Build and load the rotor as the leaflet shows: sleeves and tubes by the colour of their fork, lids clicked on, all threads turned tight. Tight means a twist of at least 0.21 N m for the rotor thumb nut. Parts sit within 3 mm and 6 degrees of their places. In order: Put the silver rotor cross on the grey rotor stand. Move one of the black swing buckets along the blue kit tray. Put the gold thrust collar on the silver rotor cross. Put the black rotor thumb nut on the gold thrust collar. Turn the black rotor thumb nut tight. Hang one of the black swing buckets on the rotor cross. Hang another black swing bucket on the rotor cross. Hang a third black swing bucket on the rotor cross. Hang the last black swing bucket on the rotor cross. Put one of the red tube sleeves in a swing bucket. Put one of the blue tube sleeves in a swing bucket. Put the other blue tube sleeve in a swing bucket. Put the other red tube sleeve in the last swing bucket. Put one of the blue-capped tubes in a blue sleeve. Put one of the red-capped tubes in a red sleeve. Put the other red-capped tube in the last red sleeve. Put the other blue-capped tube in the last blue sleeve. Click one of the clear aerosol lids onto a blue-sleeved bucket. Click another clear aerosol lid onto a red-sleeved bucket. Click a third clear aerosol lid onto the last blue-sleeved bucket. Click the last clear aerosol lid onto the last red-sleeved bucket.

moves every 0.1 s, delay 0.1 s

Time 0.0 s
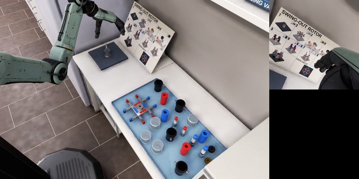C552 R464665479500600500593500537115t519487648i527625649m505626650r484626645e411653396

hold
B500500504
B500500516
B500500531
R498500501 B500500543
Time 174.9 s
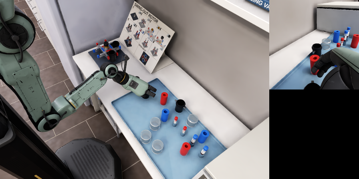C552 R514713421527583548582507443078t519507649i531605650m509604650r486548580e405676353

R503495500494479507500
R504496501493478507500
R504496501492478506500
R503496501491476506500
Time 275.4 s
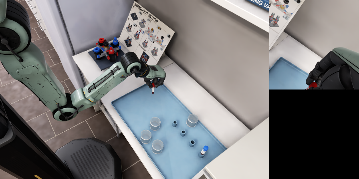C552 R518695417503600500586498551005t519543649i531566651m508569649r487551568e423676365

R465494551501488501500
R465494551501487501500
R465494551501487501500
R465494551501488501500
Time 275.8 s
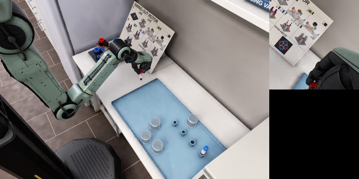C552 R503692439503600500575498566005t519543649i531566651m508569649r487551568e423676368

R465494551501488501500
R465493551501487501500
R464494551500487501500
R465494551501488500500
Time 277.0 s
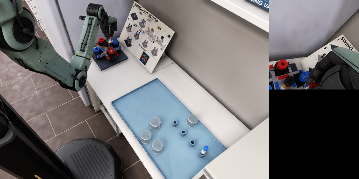C552 R456684506502600501529499596005t519543649i531566651m508569649r487551568e428666404

R468504546501489501500
R474511537501491500500
R485518521501495500500
R493517509
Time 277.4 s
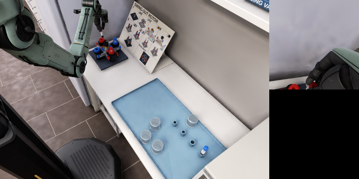C552 R443687523501600501514499599005t519543649i531566651m508569649r487551568e426661414

R498509503501499501500
Rt503511496i498493497m500495498r500501500
R501500500501500500500
hold
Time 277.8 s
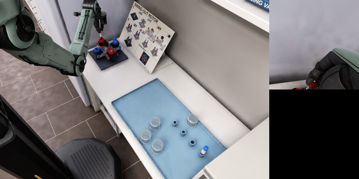C552 R442691525501600501513499599005t519543649i531566651m508569649r487551568e426662413

R500501499502500500500
R499502498505500501500
R500507498505500501500
R500515499
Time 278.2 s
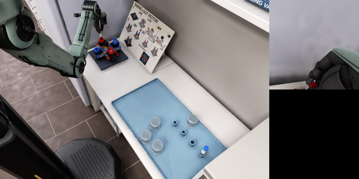C552 R442692525500600506513494599005t520543648i531566650m508569649r487552568e426664410

R500522499501500500500
R500525500
R500523500
R500518499
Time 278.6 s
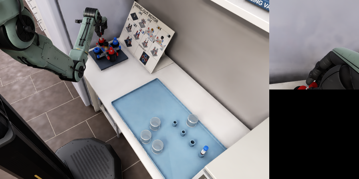C552 R442701525500600508513492599005t520543648i531566650m508569649r487552568e425665407

R500512499
hold
R500501500
hold
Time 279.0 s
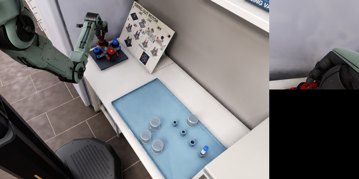C552 R442706524500600508513492599005t520543648i531566650m508569649r487552568e425665407

hold
Rt501506499i499496499m500498499
Rt500501500i500499500m500499500
Rt500499500i500501500m500501500
hold
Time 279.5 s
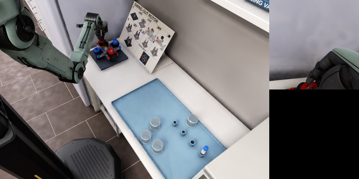C552 R442706524500600508513492599006t520542649i532567651m508569650r487552568e425666407

Rt500499500i500501500m500501500
Rt500499500i500501500m500502500
Rt500495500i499505500m500505500r500500501
Rt500492500i501514500m500510500r500498505
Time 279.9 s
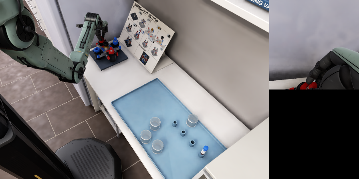C552 R442706524500600508513492599010t519541649i532568651m508571650r487552568e425666407

Ri499511499r500499506
Rt500497500i499505499m500504500r500499506
Rm500499500r500499506
Rm500499500r500498505
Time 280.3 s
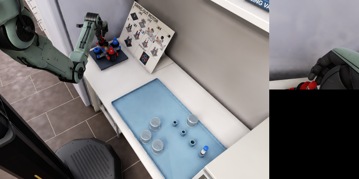C552 R442705524500600508513492599027t519534649i531579650m508580650r487550575e425666407

Rr500499504
hold
R500499500
hold
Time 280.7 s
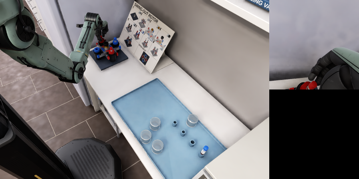C552 R442705524500600508513492599026t519534649i530579650m508579650r487548580e425665407

R500494500
R500485500
R504477493500501500500
R512473481500504500500
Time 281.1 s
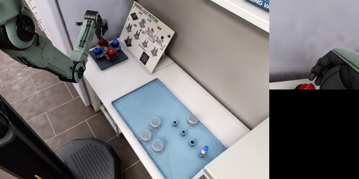C552 R443699523500600508514492599026t519534649i530579650m508579650r487548580e425665407

R522478467499508499500
R530486456499510499500
R534495450498512499500
R535500449498512498500
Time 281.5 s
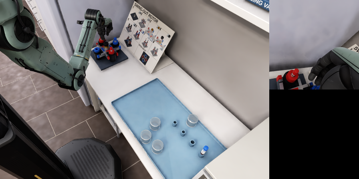C552 R455692506502600507528492596026t519534649i530579650m508579650r487548580e426670395

R535502449498512498500
R535502449498512499500
R536503448498512499500
R536503448497512498500
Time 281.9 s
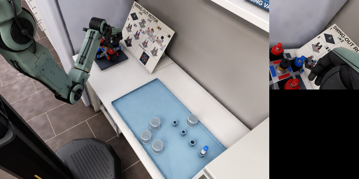C552 R471693483505600505545493589026t519534649i530579650m508579650r487548580e425674381

R535503449497512498500
R535503449498512498500
R536503448498513498500
R536503448497513499500
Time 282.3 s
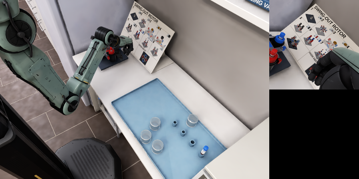C552 R487694460508600502560494579026t519534649i530579650m508579650r487548580e422676370

R536503449497512499500
R536503449497512499500
R536503449497512498500
R535503448497512498500
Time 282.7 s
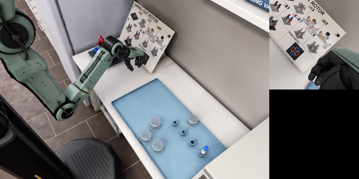C552 R503695438509600498574495567026t519534649i530579650m508579650r487548580e420676365

R536502448498513499500
R536502449498513499500
R536503449497512499500
R536503449497512499500
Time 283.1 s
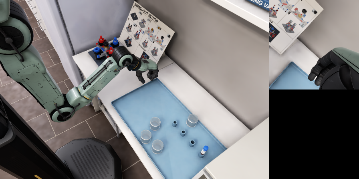C552 R516696418509599494584496554026t519534649i530579650m508579650r487548580e420676364

R536502449497512499500
R536502448497512499500
R537502448497513499500
R537503448497513499500
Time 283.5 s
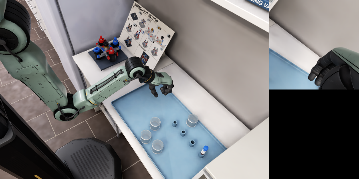C552 R535697392508599489593497536026t519534649i530579650m508579650r487548580e428676365

R536502449497512499500
R536502449497512499500
R536503448497512500500
R537503448497512500500
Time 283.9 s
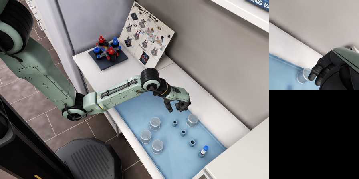C552 R550698370505599485598498519026t519534649i530579650m508579650r487548580e439674363

R537502448497512499500
R536502448497512499500
R535502450498512500500
R534501453498512500500
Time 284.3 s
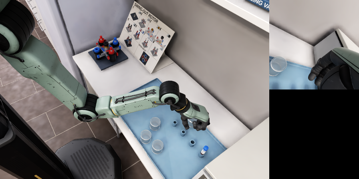C552 R566699347501598482600499501026t519534649i530579650m508579650r487548580e454669359

R529501459498510500500
R522501468498507499500
R514501480498505499500
R506500492
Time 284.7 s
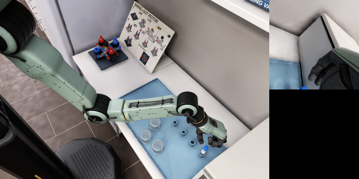C552 R576699334499598480599499490026t519534649i530579650m508579650r487548580e463665355

hold
hold
hold
hold
R500514500t500498500i500501500m500501500
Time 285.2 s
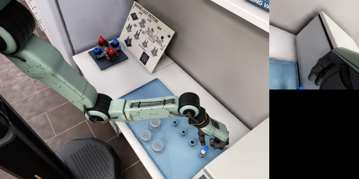C552 R577699333499598479599498488026t519534649i530579650m508579650r487548580e464664355

R500527500
R499529500m500501500
R500524500
R499514500
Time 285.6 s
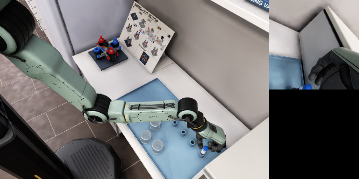C552 R577708333499598479599499488029t519532649i530580650m508580650r487548580e462665355

R499504500
hold
hold
Rt500503500i500499500m500499500
Rt500506500i500495500m500495500
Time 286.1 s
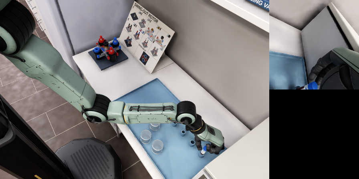C552 R577712333499598479599498488028t519532649i530580650m508580650r487548580e462665355

hold
Rt500505500i500495500m500495500
Rt500505500i500495500m500495500
Rt500505500i500495500m500495500
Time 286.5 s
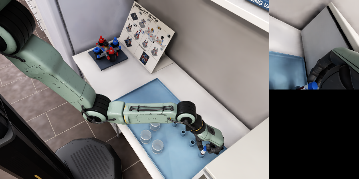C552 R576712333499598479599498488015t519539649i531573650m508573650r487548580e462665355

Rt500505500i500495500m500495500
Rt500500499i500500499m500495500
Rt500505498i500498499m500499499
Rt501509497i499496499m500499498r500500498
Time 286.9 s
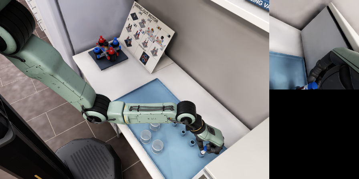C552 R576712333499598479599498488012t519540649i531572650m508570650r487548580e462665355

R500497500r500500496
R500483500m500497499
R498468503500499500500r500500496
R486468517500495500500t501508498i499495498r500500497
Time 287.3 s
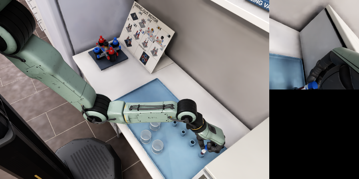C552 R576705333500598479599498489011t519541648i531572650m508571650r487549575e462665355

R473475532500491500500t501509498r500500497
R465484543499489501500t501510497i499494498m500496498r500501497
R462491547500488501500r500501497
R461495548500487501500t501510497r500501497
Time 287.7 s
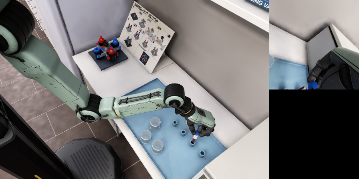C552 R562696350503598479600497505010t520542648i531572650m508570650r487549571e450670360

R460497547500487501500r500501497
R460497548501488501500
R460497548501487501500
R460497548501487501500r500501499
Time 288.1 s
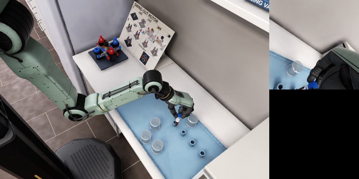C552 R545694371508598480597497524010t520542648i531572650m508570650r487550568e434675363

R461497548501487501500
R461497548500487501500
R460497548500487501500
R460497548501487501500
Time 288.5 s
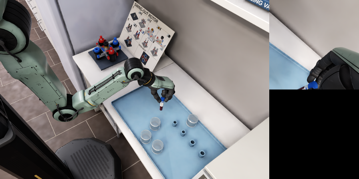C552 R527693392511597481591498542010t520542648i531572650m508570650r487551567e422676364

R461497548501487501500
R461497548501487501500
R460497548501487501500
R460497548501487501500
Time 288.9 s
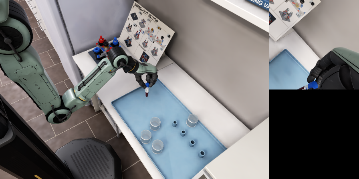C552 R510691413515597483581498559010t520542648i531572650m508570650r487551567e415676361

R460497548501487501500
R461497548501487501500
R461497548501487501500
R461497548500487501500
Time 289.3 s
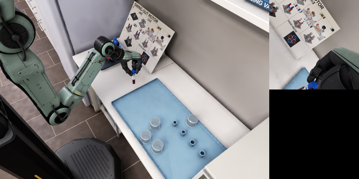C552 R494690431517598486569498572010t520542648i531572650m508570650r487551567e415676361

R461497548500487501500
R460497548501487501500
R460496548501487501500
R460496548501487502500
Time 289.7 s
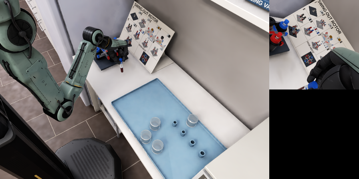C552 R475688455520597490552498585010t520542648i531572650m508570649r487551567e418676367

R461497548501487502500
R461497548501487501500
R461496548501487501500
R460496548501487501500
